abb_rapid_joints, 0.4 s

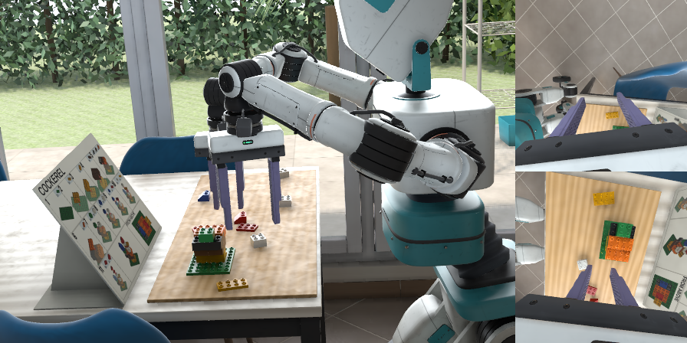R joints 114 21 -104 86 -68 86 -24, 485 -76 124, 1 0 -100, 100 -8 1, 44. L joints 126 53 -100 99 -66 105 -34, 424 280 219, 0 0 -100, 99 16 0, 76. Torso joints 227. Base. Camera 387 1606 733, 1 -95 -30, -100 1 -7
T_ROB_R: MoveAbsJ [114.1,20.7,-104.3,86.0,-67.8,86.1,-23.7], vmax, fine, tool0;
T_ROB_R: g_MoveTo 43.6;
T_ROB_L: MoveAbsJ [126.0,53.3,-100.3,98.9,-65.6,105.1,-33.8], vmax, fine, tool0;
T_ROB_L: g_MoveTo 75.5;
Set_torso [226.8];
Set_base [0.0,0.0,0.0];

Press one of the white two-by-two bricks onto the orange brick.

T_ROB_R: MoveAbsJ [116.3,41.0,-106.4,106.0,-71.0,86.1,-23.9], vmax, fine, tool0;
T_ROB_L: MoveAbsJ [126.1,53.3,-100.3,99.0,-65.7,105.2,-33.7], vmax, fine, tool0;
